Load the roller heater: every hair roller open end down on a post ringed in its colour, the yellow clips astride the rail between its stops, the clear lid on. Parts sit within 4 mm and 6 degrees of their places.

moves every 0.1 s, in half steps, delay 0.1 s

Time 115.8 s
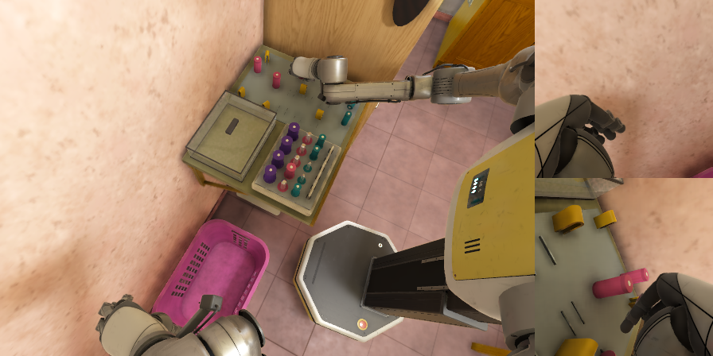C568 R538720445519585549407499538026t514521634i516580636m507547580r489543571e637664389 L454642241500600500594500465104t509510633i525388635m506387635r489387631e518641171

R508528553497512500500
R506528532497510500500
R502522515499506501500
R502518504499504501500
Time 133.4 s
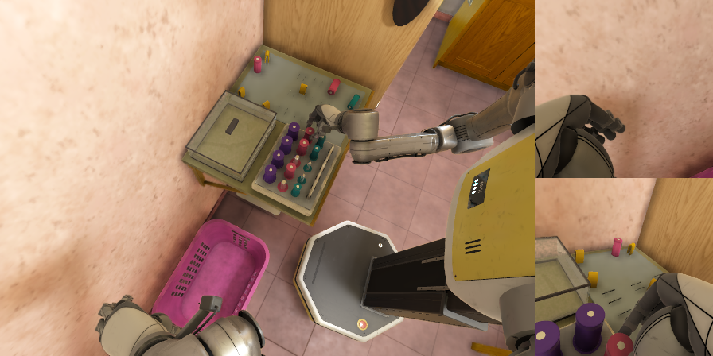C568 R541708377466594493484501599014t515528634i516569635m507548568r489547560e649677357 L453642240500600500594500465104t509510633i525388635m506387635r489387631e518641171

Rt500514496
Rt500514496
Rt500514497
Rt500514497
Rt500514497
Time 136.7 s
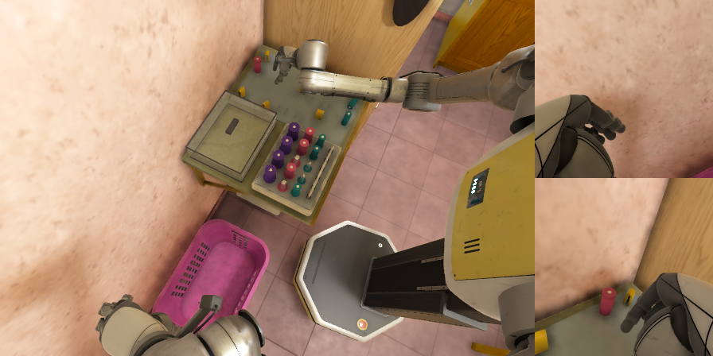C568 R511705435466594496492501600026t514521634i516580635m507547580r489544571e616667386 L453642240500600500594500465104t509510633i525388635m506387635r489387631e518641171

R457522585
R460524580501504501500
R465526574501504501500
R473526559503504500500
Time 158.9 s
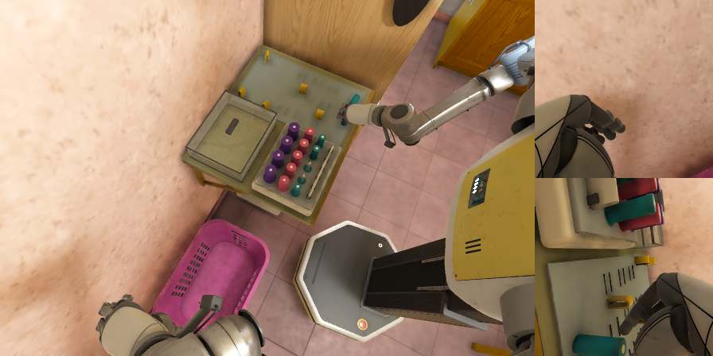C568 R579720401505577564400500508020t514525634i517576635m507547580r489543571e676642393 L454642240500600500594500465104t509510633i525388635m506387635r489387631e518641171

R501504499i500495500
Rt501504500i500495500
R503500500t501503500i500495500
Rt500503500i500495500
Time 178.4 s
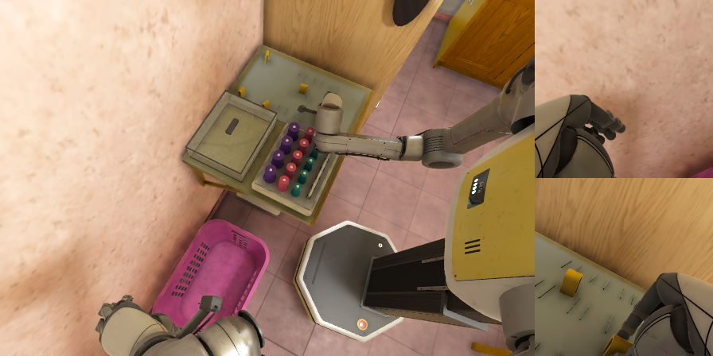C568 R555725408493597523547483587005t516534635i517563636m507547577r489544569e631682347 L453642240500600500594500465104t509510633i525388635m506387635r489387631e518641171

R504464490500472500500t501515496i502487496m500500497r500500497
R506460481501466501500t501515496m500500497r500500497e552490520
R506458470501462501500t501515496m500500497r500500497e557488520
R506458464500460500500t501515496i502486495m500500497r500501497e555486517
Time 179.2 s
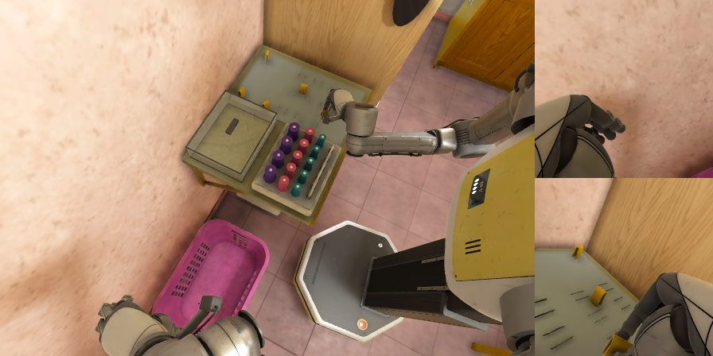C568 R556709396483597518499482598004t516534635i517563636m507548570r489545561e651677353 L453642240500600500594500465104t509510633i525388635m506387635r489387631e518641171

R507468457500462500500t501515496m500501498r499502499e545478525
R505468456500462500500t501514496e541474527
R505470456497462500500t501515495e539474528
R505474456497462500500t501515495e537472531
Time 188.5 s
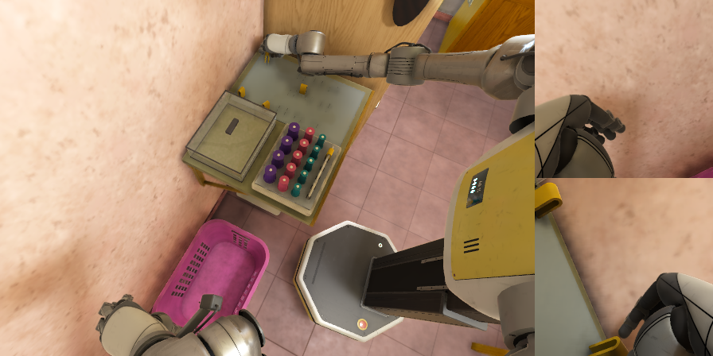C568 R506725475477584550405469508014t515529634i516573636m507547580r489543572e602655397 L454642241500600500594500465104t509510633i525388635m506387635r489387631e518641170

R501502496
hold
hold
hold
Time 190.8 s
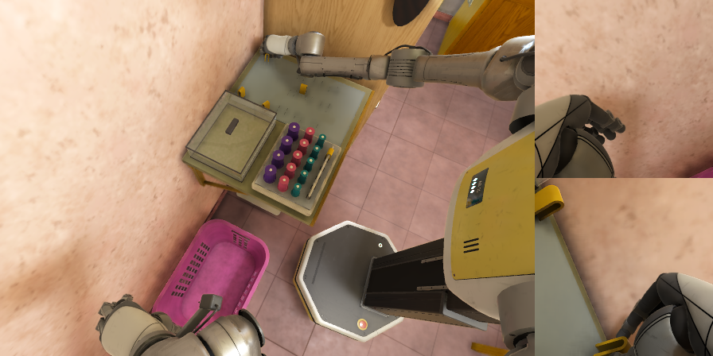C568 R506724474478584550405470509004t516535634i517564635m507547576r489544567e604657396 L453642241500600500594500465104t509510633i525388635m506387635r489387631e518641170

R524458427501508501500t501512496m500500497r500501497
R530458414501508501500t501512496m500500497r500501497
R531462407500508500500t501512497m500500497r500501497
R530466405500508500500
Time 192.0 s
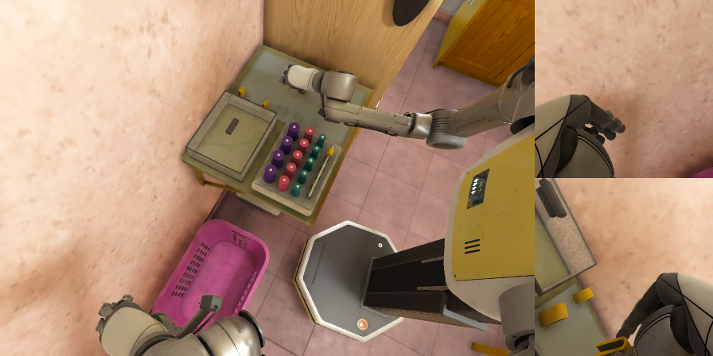C568 R524702418486583554408469524005t516535634i517564635m507548568r489546560e637679359 L453642240500600500594500465104t509510633i525388635m506387635r489387631e518641171

R532482400499508499500e519512423
R530482400500506500500e528504452
R530484400500506500500e532496480
R532486400499508499500e529496489
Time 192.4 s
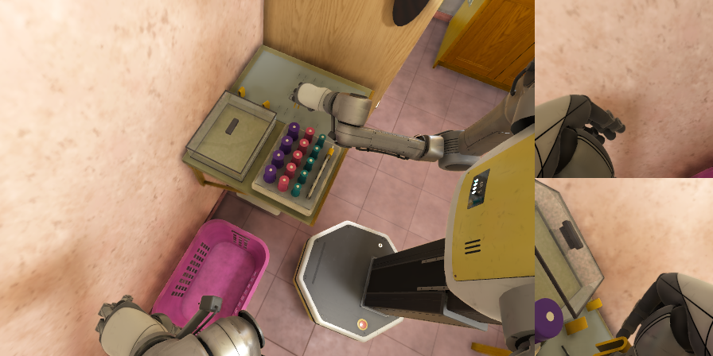C568 R531698396489583555410469529005t516535634i517564635m507548568r489546560e643681345 L453642240500600500594500465104t509510633i525388635m506387635r489387631e518641171

R531488401499508499500e522498476
R531490398500506500500e517498472
R531492398500506500500e515498475
R532496397499506499500e509498484
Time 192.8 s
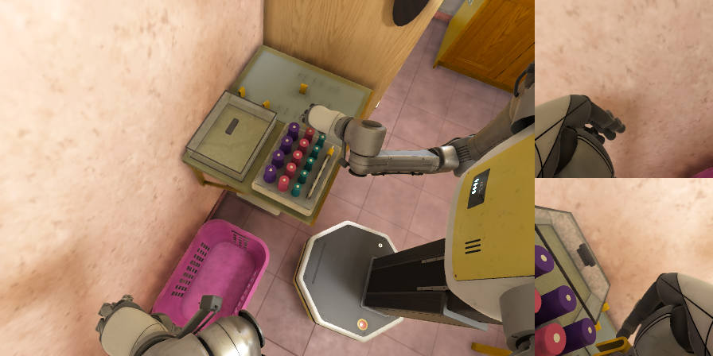C568 R538695374492583555411469534005t516535634i517564635m507548568r489546560e649680340 L453642240500600500594500465104t509510633i525388635m506387635r489387631e518641171

R532500400499508499500e504500490
R531508404499508499500e497502489
R529516410499506499500e491504495
R521526430499506499500e491502495
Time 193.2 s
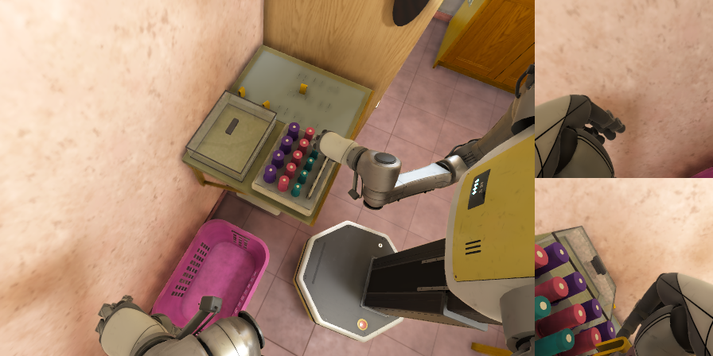C568 R545694353495583556414469540005t516535634i517564635m507548568r489546560e652680337 L453642240500600500594500465104t509510633i525388635m506387635r489387631e518641171

R514534456499506499500e489502500
R507532477e488502513
R504526493e491502519
R503514500e492502512
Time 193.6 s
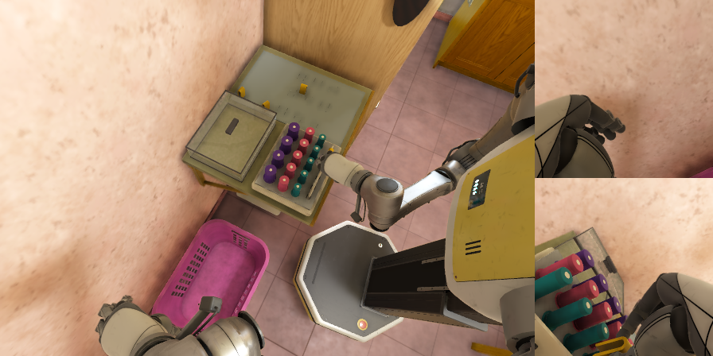C568 R549700342498583556415469543005t516535634i517564635m507548568r489546560e650680338 L453642240500600500594500465104t509510633i525388635m506387635r489387631e518641171

R501504501e494500503
Re497500500
R503500500500500500500
hold
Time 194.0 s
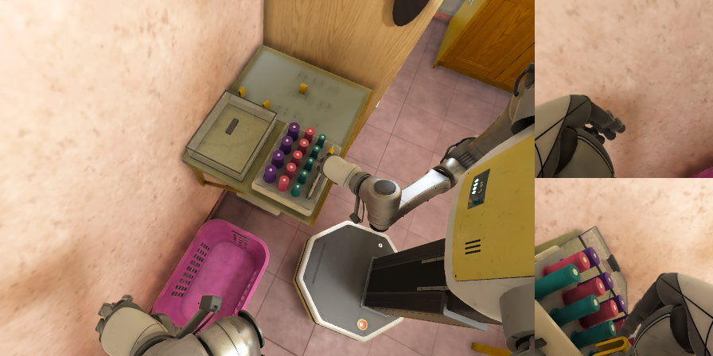C568 R548702342498583555415469543005t516535634i517564635m507548568r489546560e650680339 L453642240500600500594500465104t509510633i525388635m506387635r489387631e518641171

R503504503500500497500
R503510503497500494500
R504516501
R504524501
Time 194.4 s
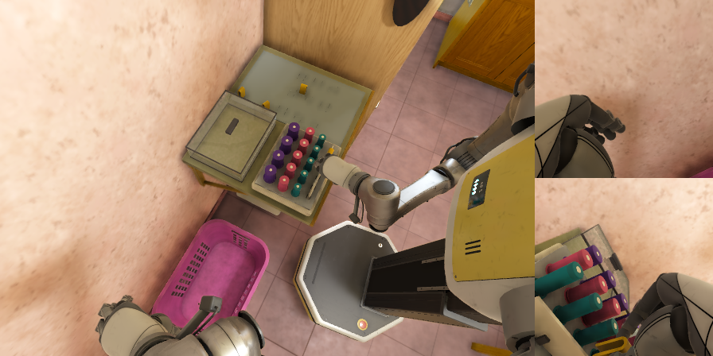C568 R549704342500584555415472544005t516535634i517564635m507548568r489546560e649680339 L453642240500600500594500465104t509510633i525388635m506387635r489387631e518641171

R501528501
R501528501
R503526500
R504524501
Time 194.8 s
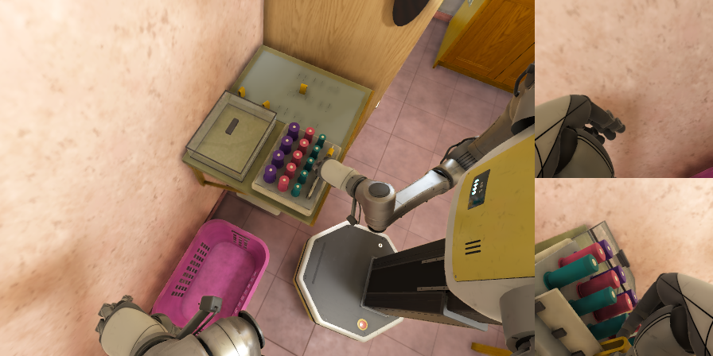C568 R549710342500584554415472544005t516535634i517564635m507548568r489546560e650680339 L453642240500600500594500465104t509510633i525388635m506387635r489387631e518641171

R503518503
R501512501
hold
hold
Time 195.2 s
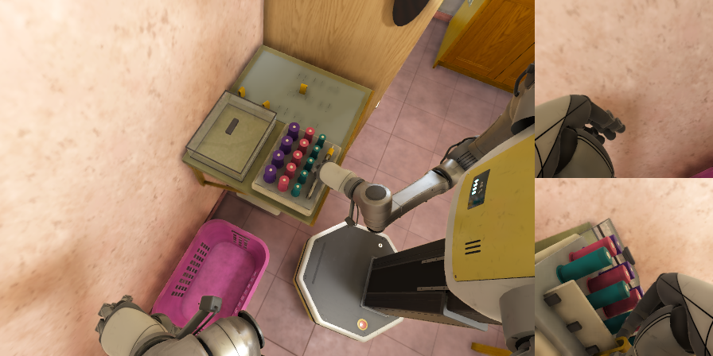C568 R549714342500584554415472544005t516535634i517564635m507548568r489546560e650680339 L453642240500600500594500465104t509510633i525388635m506387635r489387631e518641171

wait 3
R503500503
hold
R503500503
hold
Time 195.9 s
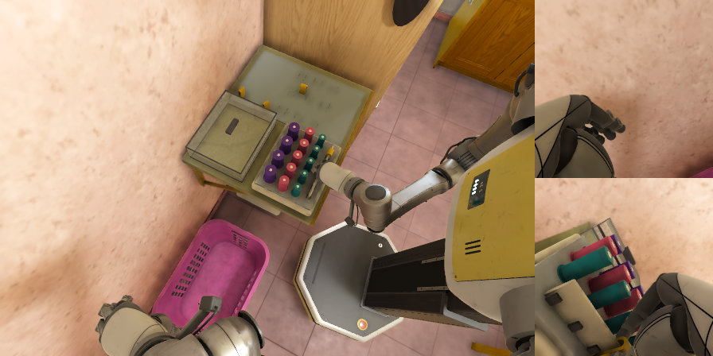C568 R549714342500584554415472544005t516535634i517564635m507548568r489546560e650680339 L453642240500600500594500465104t509510633i525388635m506387635r489387631e518641171

Rt503513496r500501500
Rt502510497i501492497
Rt500503499i500497499
R504502501t500499500i501500500r500499500
R506502500i500501500
R506498500t500499500
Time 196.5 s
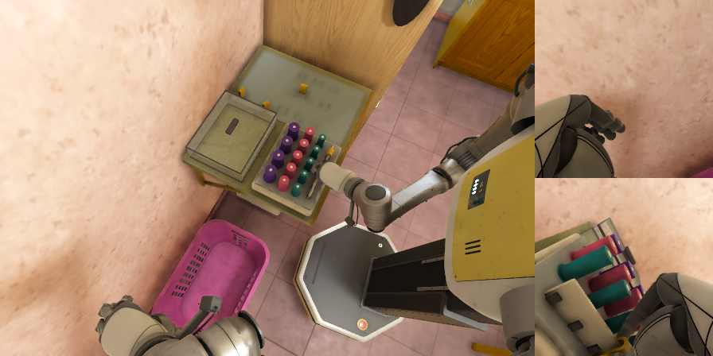C568 R549715342500584554415472544006t516534634i517566635m507548568r489546560e651680340 L453642240500600500594500465104t509510633i525388635m506387635r489387631e518641171

R506492500e496500504
R504484501t500497500i500502500
R501472501t499496500i500504500m500500502r500499503
R502460504496502502500i499505500m500500505r500499506
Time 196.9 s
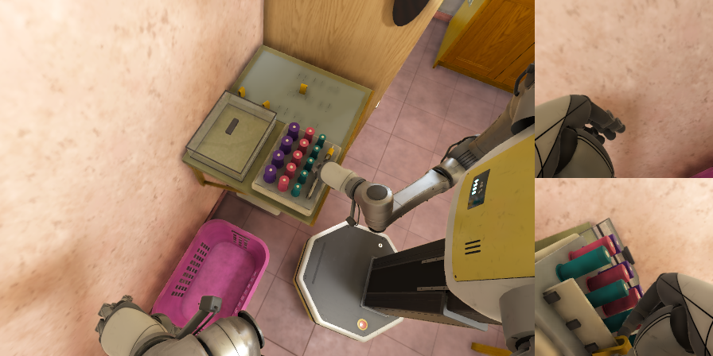C568 R550713342500584554414472544009t516533634i517568635m507548568r489545560e651680340 L453642240500600500594500465104t509510633i525388635m506387635r489387631e518641171

R494444519490504505500i500503500m500497506r500499506
R483434536488506508500t500499500m499499507r500499506
R470442557486506509500i500499500m499501505r500499505e470506524
R459454577485506511500m500501504e462504538
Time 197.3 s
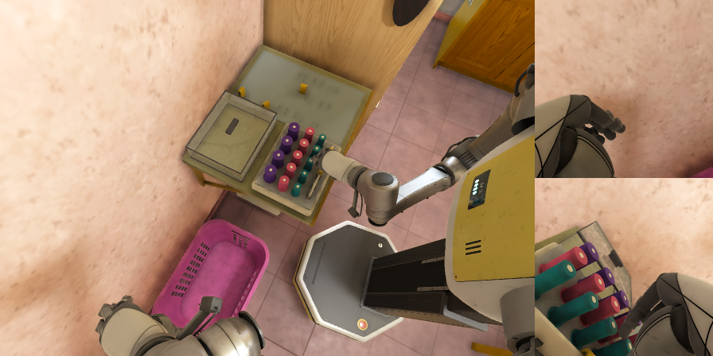C568 R548702346499587549417472548013t515530634i517573636m507546575r489544567e650680340 L454642240500600500594500465104t509510633i525388635m506387635r489387631e518641171

R454470586483508509500r500500502e462502541
R454484588483508509500m500500502e461500543
R453494590485506511500m500500502e465498547
R451502588485506511500e467496545
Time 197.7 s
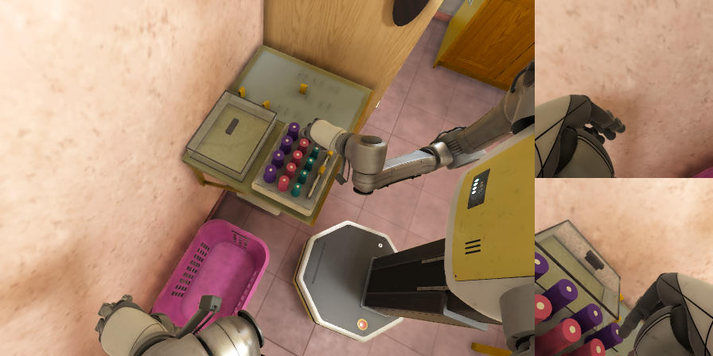C568 R537695363495593537421474556013t515530634i517572636m507547579r489543571e642680349 L453642240500600500594500465104t509510633i525388635m506387635r489387631e518641171

R451510588485506511500e467494545
R454516588486506509500e468492544
R454520588488506510500e469492542
R454524588486508512500e468490541
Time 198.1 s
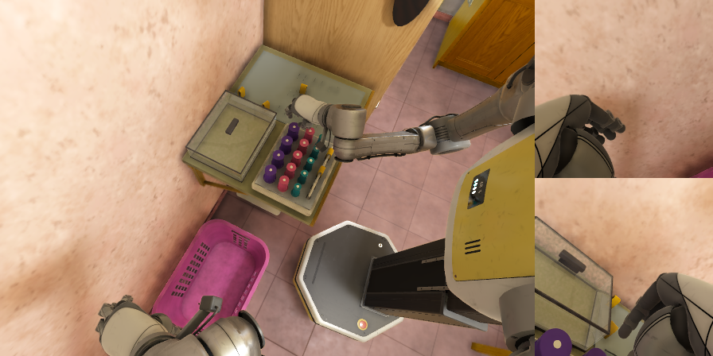C568 R526698382491596526425476562013t515530634i517572636m507547580r489543571e634679359 L453642240500600500594500465104t509510633i525388635m506387635r489387631e518641171

R456530587485508511500
R457534585485506511500
R458540581485506511500
R461548578485506511500
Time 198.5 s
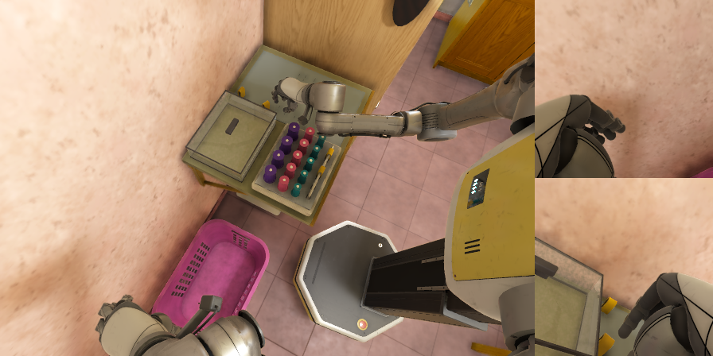C568 R515704400485598516430478568013t515530634i517572636m507547580r489543571e627677367 L453642240500600500594500465104t509510633i525388635m506387635r489387631e518641171

R466556569485506511500
R473558556486506509500
R485554537490506507500
R494548519492504506500
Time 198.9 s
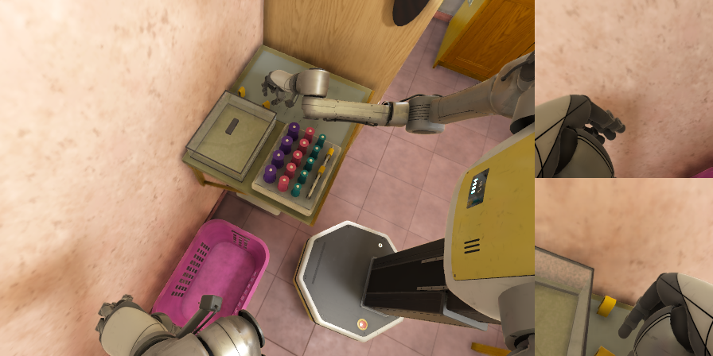C568 R506715415478598505435482574013t515530634i517572636m507547580r489543571e619675371 L453642240500600500594500465104t509510633i525388635m506387635r489387631e518641171

R500536506
R503526500
R503520500
R503514500
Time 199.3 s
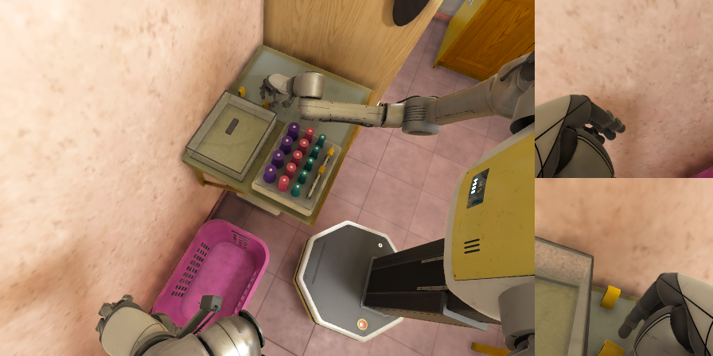C568 R505724417476597501436483575013t515530634i517572636m507547580r489543571e618676370 L454642240500600500594500465104t509510633i525388635m506387635r489387631e518641171

R503506500
R503502500
hold
hold
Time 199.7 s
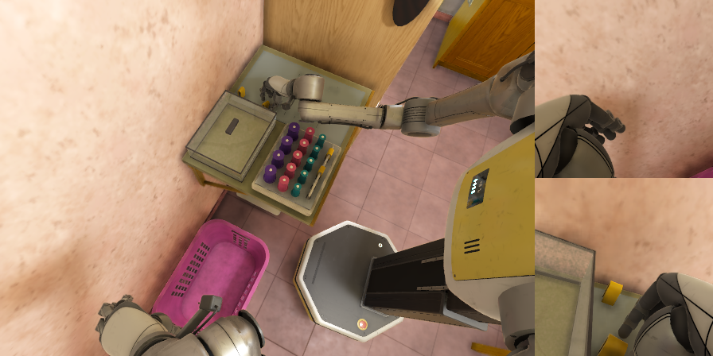C568 R505726417476597502437483575013t515530634i517572636m507547580r489543571e617676369 L453642240500600500594500465104t509510633i525388635m506387635r489387631e518641171

R501500499t500501500i500498500
R501502499t501504500i500495500
R501502499i500495500
R501502499500502500500t500504500i500494500
Rt500503500i500494500
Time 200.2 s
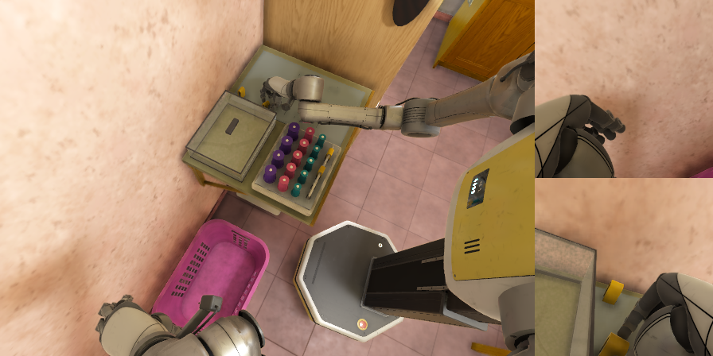C568 R505726417476597502437483575008t516533634i517568636m507547580r489543571e617676369 L453642240500600500594500465104t509510633i525388635m506387635r489387631e518641171

Rt501503501i501494500
Rt500502499i501496498
R501498501t500507498i501492497m500500498r500500498
R501492501t501512496i502488496m500500496r500500497e500496511
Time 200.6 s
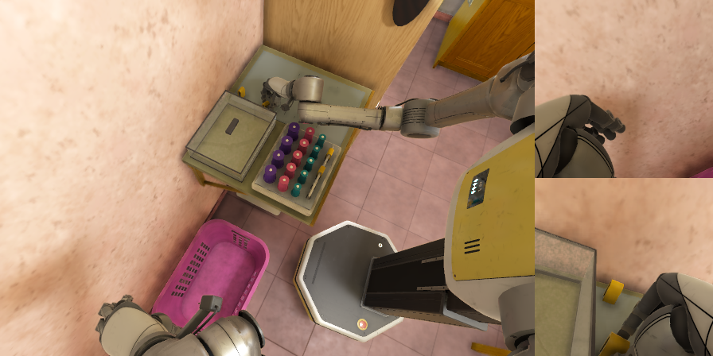C568 R505726417476597502437483576005t516534635i517564636m507547580r489543571e617676368 L453642240500600500594500465104t509510633i525388635m506387635r489387631e518641171

R503482500t501513496i502489496r500500497
R503470500t501514496i502488496m500500497r500500497
R503458497500498500500t501514496m500500497r500500497
R507438490500494500500t501513496m500500497r500500497
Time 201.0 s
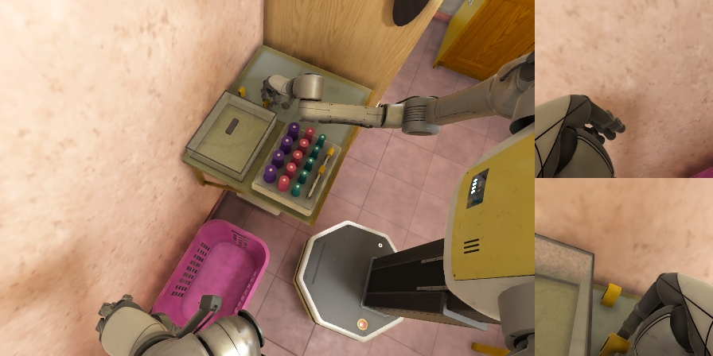C568 R505723417476597502437483576004t516534634i517563635m507547576r489543568e618676370 L453642240500600500594500465104t509510633i525388635m506387635r489387631e518641171

R512420481500492500500t502513496m500500497r500501497
R521416465499490501500t501513496m500500497r500501497
R530422446500490500500
R537434430500490500500t501513496m500500497r500501497e537496504
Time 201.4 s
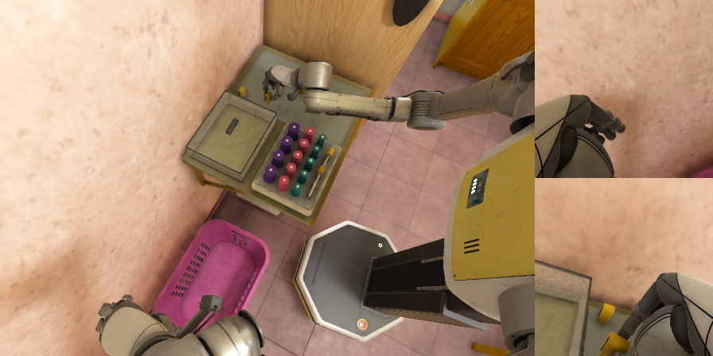C568 R507707413475597501433482572004t516535634i517563635m507547572r489544563e623674374 L453642240500600500594500465104t509510633i525388635m506387635r489387631e518641171

R541446423499488499500e538498497
R543458417499488499500t502513496m500501497r500501498e538504486
R544468413499488499500e539508479
R547476410499488499500e540508471
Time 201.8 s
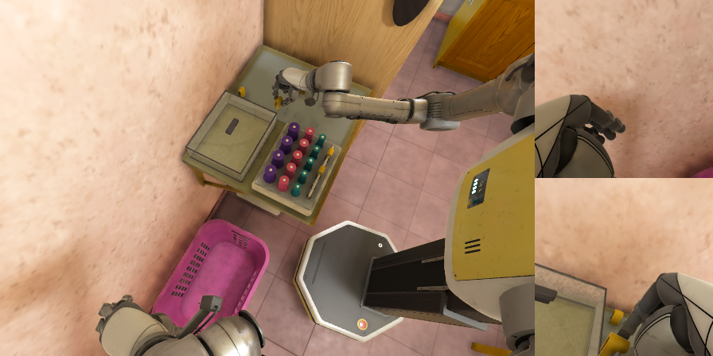C568 R516695396476597499428482567004t516535634i517563635m507548569r489545560e632674372 L454642240500600500594500465104t509510633i525388635m506387635r489387631e518641171

R548484409499488499500e541508467
R548490406497488500500e542508463
R548494406497490500500e542508460
R548500409500490500500
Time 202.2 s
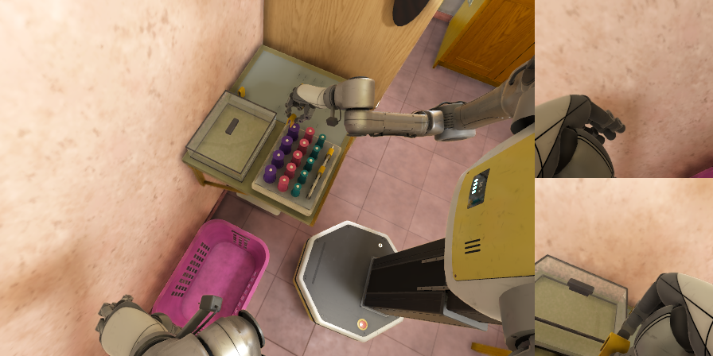C568 R526691376476597497422482560005t516535634i517563635m507548568r489546560e641676365 L453642240500600500594500465104t509510633i525388635m506387635r489387631e518641171

R548506409500488500500
R547510407499488499500
R547514410497488500500
R546522414497488500500
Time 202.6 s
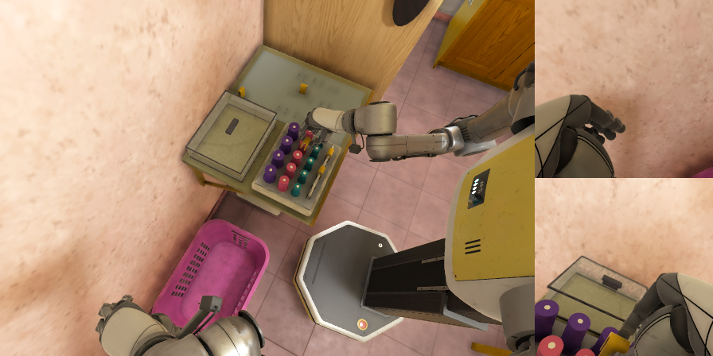C568 R536692356476597496418482554005t516535634i517563635m507548568r489546560e651677354 L453642240500600500594500465104t509510633i525388635m506387635r489387631e518641171

R542528422499488499500e548490463
R533532441500490500500e539490476
R521532462500492500500
R511528483497494500500
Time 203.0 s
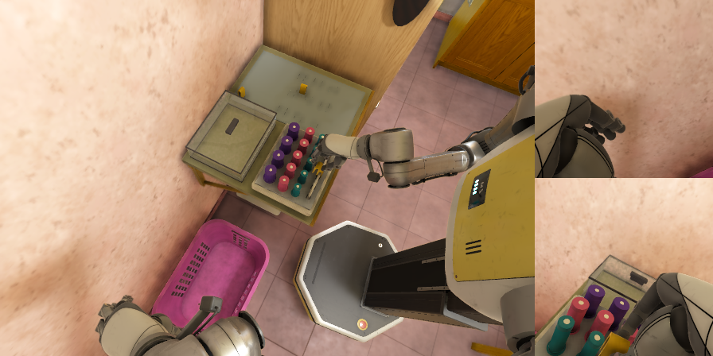C568 R544698339477597494414482547005t516535634i517563635m507548568r489546560e662675344 L454642240500600500594500465104t509510633i525388635m506387635r489387631e518641171

R507524495
R504514501
hold
hold
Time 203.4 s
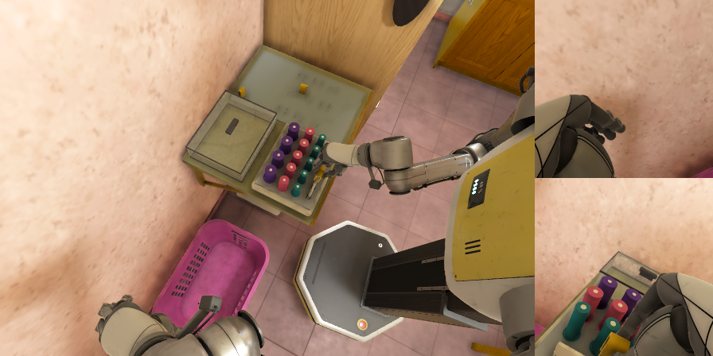C568 R546703337477597492412483545005t516535634i517563635m507548568r489546560e665674343 L453642240500600500594500465104t509510633i525388635m506387635r489387631e518641171

hold
R503502503500502500500
R503508503
R504516501500502500500
R504524501
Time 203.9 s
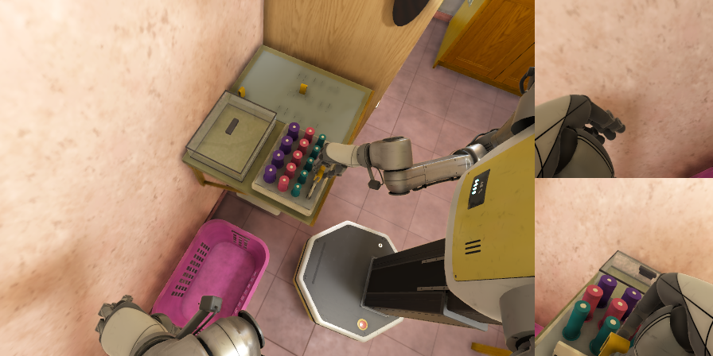C568 R546704337477597492413483546005t516535634i517563635m507548568r489546560e665674343 L453642240500600500594500465104t509510633i525388635m506387635r489387631e518641171

R503528500
R501528501
R501526501
R501522501
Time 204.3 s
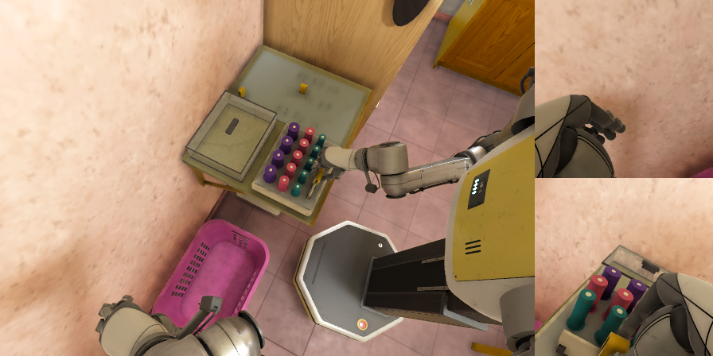C568 R546710337477597492413483546005t516535634i517563635m507548568r489546560e666674341 L453642240500600500594500465104t509510633i525388635m506387635r489387631e518641171

R501518501
R503512500
R503506500
hold
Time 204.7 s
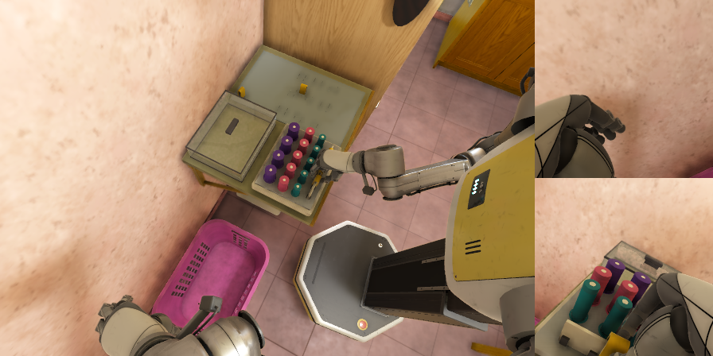C568 R546714337477597492413483546005t516535634i517563635m507548568r489546560e667674340 L453642240500600500594500465104t509510633i525388635m506387635r489387631e518641171

hold
Rt502510497i501491497r500501500
R503500500t500503499i500497499
R506500500t500499500i500501500r500499500
R507498498r500499500
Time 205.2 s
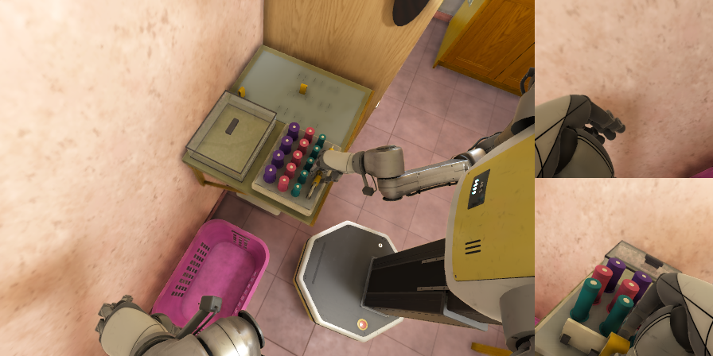C568 R546714337477597492413483546006t516534634i517564636m507548568r489546560e667674340 L453642240500600500594500465104t509510633i525388635m506387635r489387631e518641171

R506492500t500499500e499498507
R503484500i500500499e496500510
R502472504501502499500t500497500i500501499
R496462510t499495500i499506499m500499503r500499503
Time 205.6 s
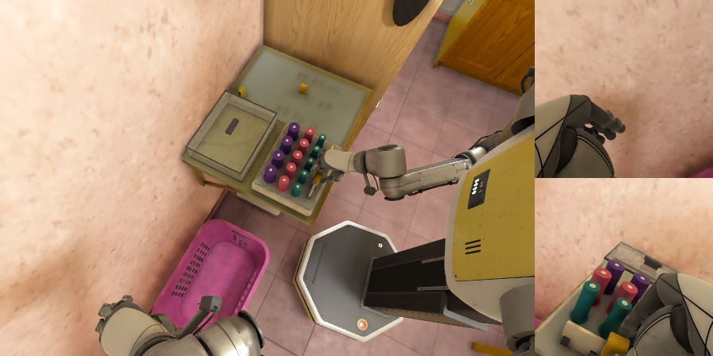C568 R546712337477597493413483546008t516533634i517567635m507548568r489545560e667673341 L453642240500600500594500465104t509510633i525388635m506387635r489387631e518641171

R483452525504502498500t499496500m500500505r500499506
R468446544506502497500t500498500i500504500m500497506r500500507
R456452563507504495500m499499507r500499506
R449464573507504495500r500499505e425514556
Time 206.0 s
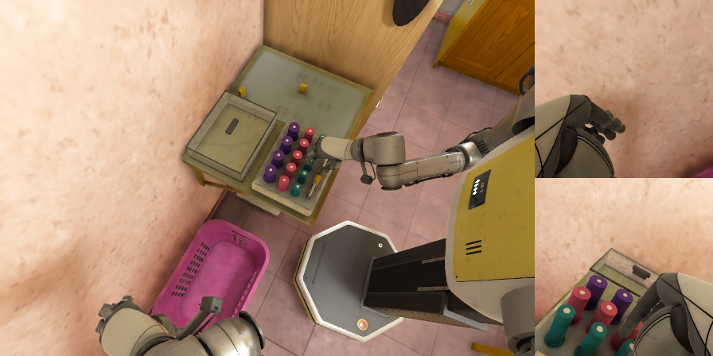C568 R541702344479598496414483548014t515529634i516572635m507546574r489545567e660676345 L453642240500600500594500465104t509510633i525388635m506387635r489387631e518641171

R447474579507504495500m500501504e425508561
R445482580508504497500r500500502e429504557
R444490582508504497500m500501502e432500554
R444496582508504497500e434496551
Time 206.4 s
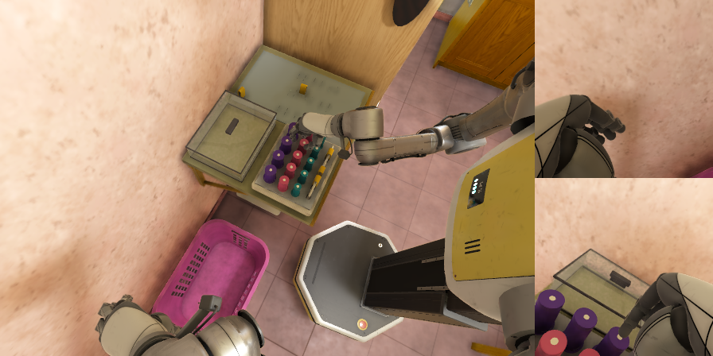C568 R529697361482598502414484549014t515529634i517573635m507547579r489543571e645678357 L453642240500600500594500465104t509510633i525388635m506387635r489387631e518641171

R444498582507504498500m500500501e437492548
R444502582506504497500m500500501e440490545
R444506582507504495500e440488542
R444508582508506497500e441484538
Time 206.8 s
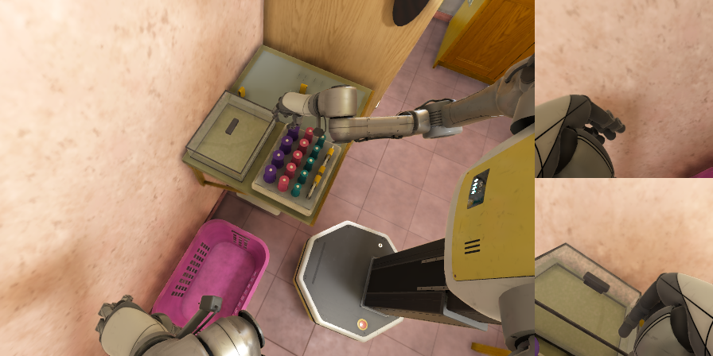C568 R516698380486599507415484551014t515529634i517573635m507547580r489544571e631676368 L453642240500600500594500465104t509510633i525388635m506387635r489387631e518641171

R444512579507506498500e443484535
R444516579507504498500
R445518580507504498500
R444520579507504498500
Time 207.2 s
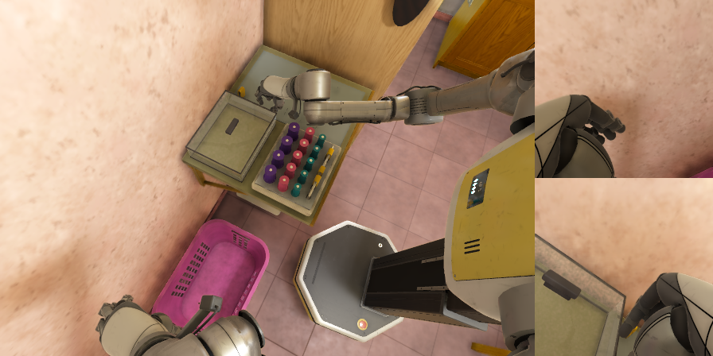C568 R503701398489599512417484553014t515529634i517573635m507547580r489544571e618673377 L453642240500600500594500465104t509510633i525388635m506387635r489387631e518641171

R445524577508504497500
R447528576508504497500
R448534574507502498500
R451538571507502498500
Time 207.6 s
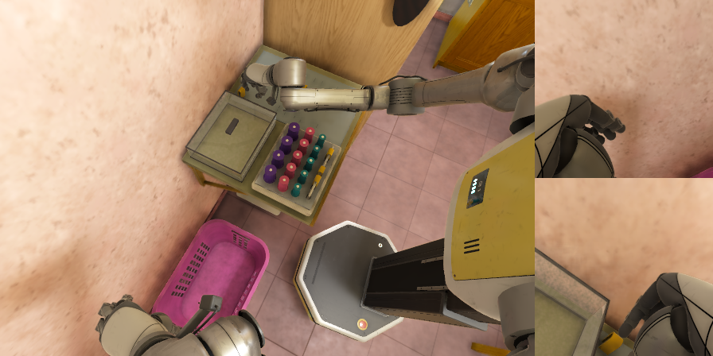C568 R490707415492598517418484555014t515529634i517573635m507547580r489544571e604668381 L453642240500600500594500465104t509510633i525388635m506387635r489387631e518641171

R455544564510504498500
R463550553510504498500
R475548534507502498500
R488544516506502500500
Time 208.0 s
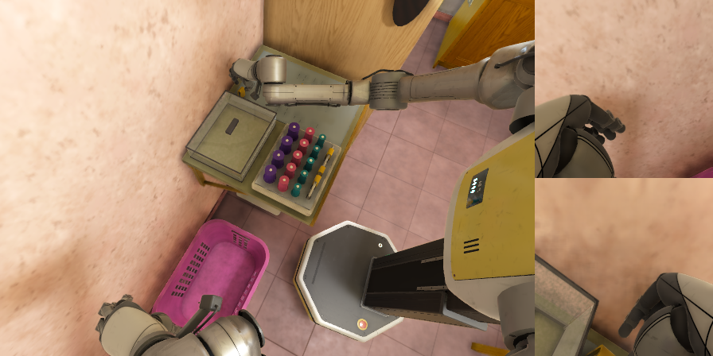C568 R481717429496597522419483556014t515529634i517573635m507547580r489544571e590663382 L453642240500600500594500465104t509510633i525388635m506387635r489387631e518641170

R499536504
R504526498
R503520497
R501514499
